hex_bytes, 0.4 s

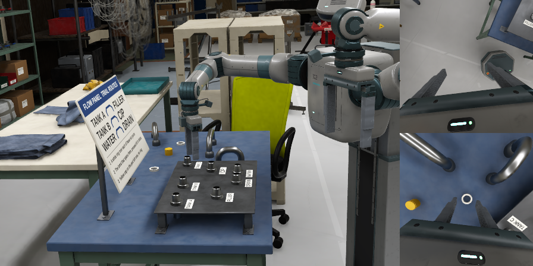R -63 677 2035, 0 100 0, 36 0 -93, 58. L 330 375 1220, 0 100 0, -36 0 93, 128. Base. Camera 725, -1 28 96, 100 5 0

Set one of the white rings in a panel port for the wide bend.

81080785C8008008008B0800800800800800800000800800800
